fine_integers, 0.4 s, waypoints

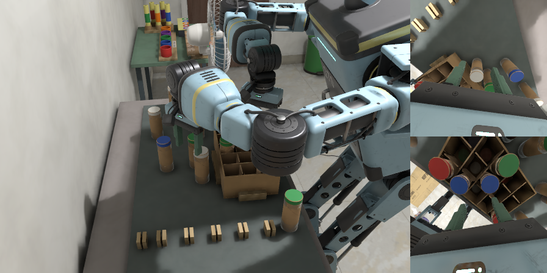R 325 38 173, 1 1 -100, 87 -48 0, 58. L 532 148 182, 1 0 -100, 77 -64 1, 58. Base. Camera 475 909 752, 1 -81 -58, -100 1 -3
32510,3849,17300,-27051,-15945,-176,5804,53227,14810,18188,28429,13267,81,5802,0,0,0

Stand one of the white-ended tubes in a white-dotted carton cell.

35990,-10040,17408,-23776,-20641,-139,5804,50300,10301,17492,28430,13281,91,5802,2,1,0
